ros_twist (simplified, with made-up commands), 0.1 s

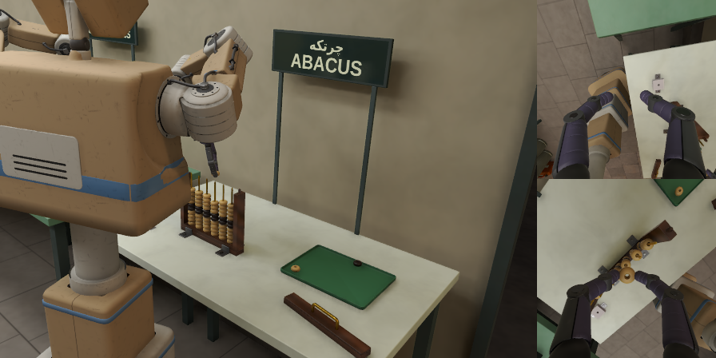R 432 -88 244, 9 -19 -98, -92 -40 0, 20, tips 0 -18 146, 0 19 147. L 359 330 284, 0 0 -100, 89 -45 0, 39, tips 0 28 146, 0 -28 147. Base. Camera -742 -668 712, 88 31 -35, 34 -94 4

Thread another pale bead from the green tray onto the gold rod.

right_twist: {linear: {x: 0.002, y: -0.001, z: -0.010}, angular: {x: 0.00, y: 0.00, z: 0.00}}
right_gripper: {position: 0.005}
right_thumb: {thumb_x: 0.000, thumb_y: 0.000, thumb_z: 0.000}
right_index: {index_x: 0.000, index_y: 0.000, index_z: 0.000}
left_twist: {linear: {x: 0.000, y: 0.000, z: 0.000}, angular: {x: 0.00, y: 0.00, z: 0.00}}
left_gripper: {position: 0.039}
left_thumb: {thumb_x: 0.000, thumb_y: 0.000, thumb_z: 0.000}
left_index: {index_x: 0.000, index_y: 0.000, index_z: 0.000}
cmd_vel: {linear: {x: 0.000, y: 0.000}, angular: {z: 0.00}}
